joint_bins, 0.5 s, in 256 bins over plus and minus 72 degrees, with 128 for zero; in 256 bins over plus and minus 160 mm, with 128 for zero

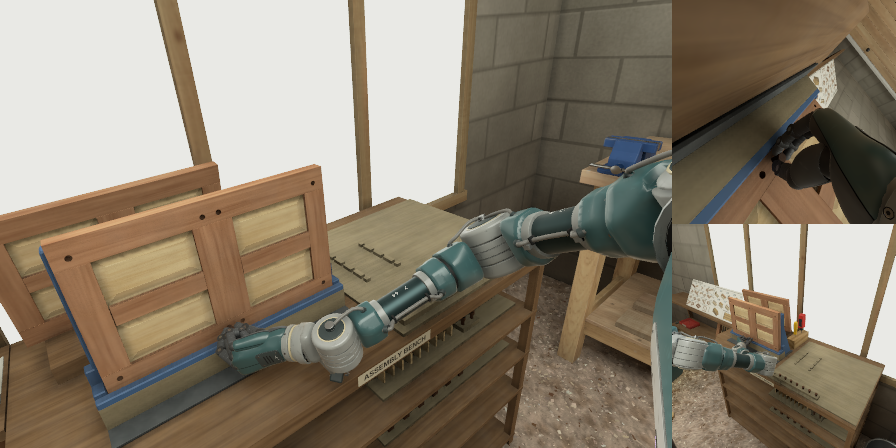R joints 51 33 -84 89 -36 -40 -2, 681 -53 85, 95 -30 1, 29 91 -30, 4, tips 15 37 124, 24 56 125, 7 58 125, -10 43 56, -22 41 51. Torso joints 710. Base. Camera 174 297 567, 53 -73 -43, -83 -55 -8

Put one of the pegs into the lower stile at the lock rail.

128 128 128 127 128 129 128 30 126 115 131 130 136 130 128 137 131 128 128 128 128 128 128 128 128 128 128
